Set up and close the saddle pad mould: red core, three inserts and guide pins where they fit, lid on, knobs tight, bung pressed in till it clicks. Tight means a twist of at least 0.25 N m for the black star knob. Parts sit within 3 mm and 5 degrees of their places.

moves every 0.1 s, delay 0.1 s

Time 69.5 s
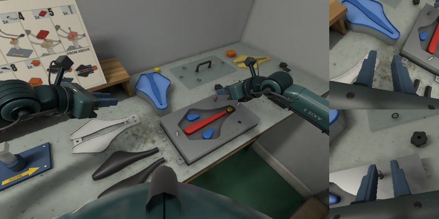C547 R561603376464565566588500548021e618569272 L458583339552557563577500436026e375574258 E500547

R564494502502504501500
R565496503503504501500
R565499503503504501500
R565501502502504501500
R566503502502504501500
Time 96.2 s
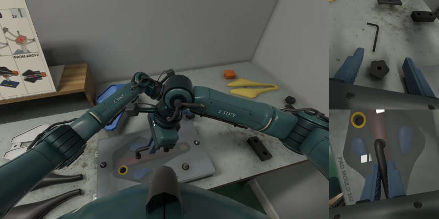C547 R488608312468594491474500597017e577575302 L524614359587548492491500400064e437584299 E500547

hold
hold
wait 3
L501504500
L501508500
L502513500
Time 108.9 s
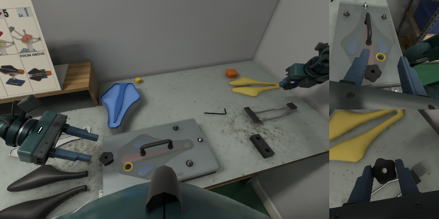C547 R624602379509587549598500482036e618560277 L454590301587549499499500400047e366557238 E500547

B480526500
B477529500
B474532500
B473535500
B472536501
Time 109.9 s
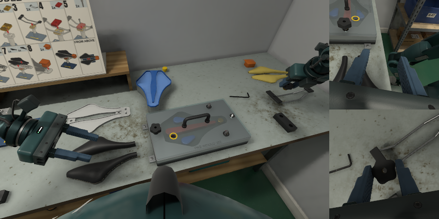C547 R624602379509587549598499482036e619560277 L454590301587549499499500400047e366557238 E500547

B474533500
B476531500
B479528500
B481525500
B484521500
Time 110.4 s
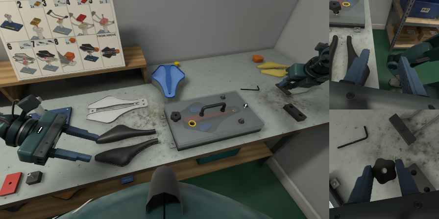C547 R624601379509587549598499482036e619560277 L454590301587549499499500400047e366557238 E500547

B487516500
B491511500
B494507500
hold
hold
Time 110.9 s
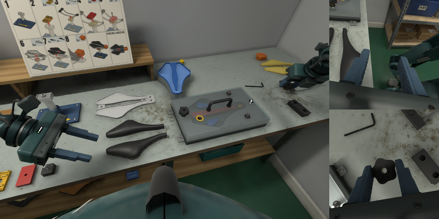C547 R624601379509587549598499482036e619560277 L454590301587549499499500400047e366557239 E500547

hold
hold
hold
R492494498500499500500
R484489497500498500500
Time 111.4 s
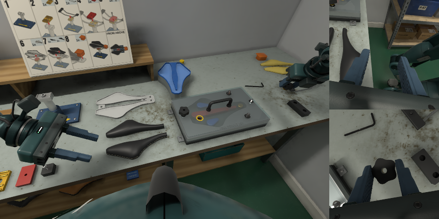C547 R623601379509587549599500483036e619560277 L454590301587549499499500400047e366557238 E500547

R473486495500496500500
R464488493500494500500
R455494491500493500500
R449502490500493501500
R453511490499493501500
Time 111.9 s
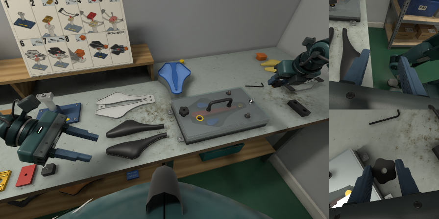C547 R602597375504586550600500493036e620560276 L454590301587549499499500400047e366557238 E500547

R462517492499494500500
R473519495500496500500
R483518497500498501500
R492511499500499501500
hold
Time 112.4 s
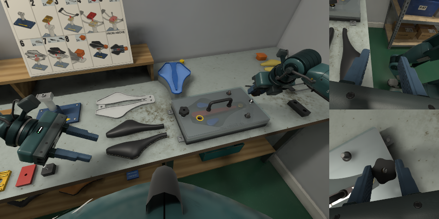C547 R589605372500587550600500500036e618564276 L454590301587549499499500400047e366557238 E500547

hold
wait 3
R502499500
hold
hold
hold
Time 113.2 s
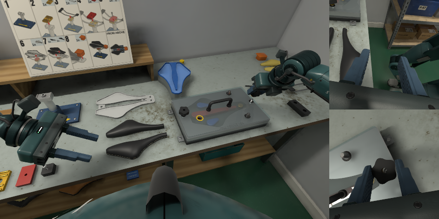C547 R590605373500587550600500500036e618564276 L454590301587549499499500400047e366557238 E500547

R500501499
R501503499
R502505499
R503505499
R502505499
R501505499
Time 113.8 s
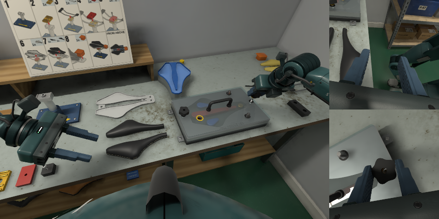C547 R590607372500587550600500500036e618565275 L454590301587549499499500400047e366557238 E500547

R500505499
R500505500
R500504500
R500504500
R500506500
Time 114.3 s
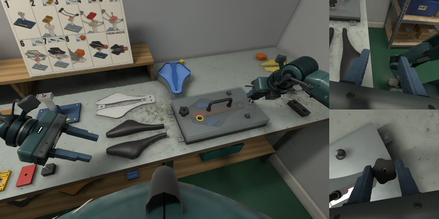C547 R591609372500587550600500500036e618565275 L454590301587549499499500400047e366557239 E500547

R500508500
R500501500
hold
hold
hold
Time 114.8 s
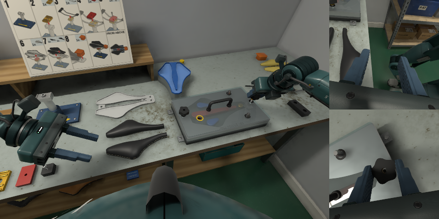C547 R591609372500587550600500500036e618565275 L454590301587549499499500400047e366557238 E500547

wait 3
R498500500
hold
R498502500
R499503500
R500503500
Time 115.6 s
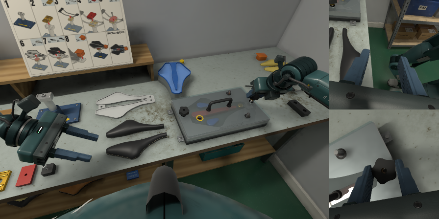C547 R590609372500587550600500500036e618565275 L454590301587549499499500400047e366557238 E500547

R500503501
R500504500
R499504500
hold
hold
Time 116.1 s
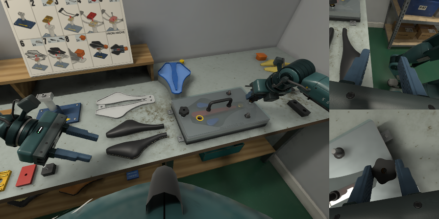C547 R590611372500587550600500500036e618566275 L454590301587549499499500400047e366557238 E500547

R500500500
hold
hold
hold
R500500501500500500511
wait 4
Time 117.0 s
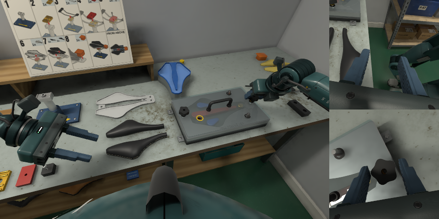C547 R590611372500587550600500500047e618566275 L454590301587549499499500400047e366557238 E500547

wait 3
R500501499
hold
hold
R499498500 L501500500499499500506
R499491500 L507498500494496502500
R499482500499498499500 L516497501488492505500
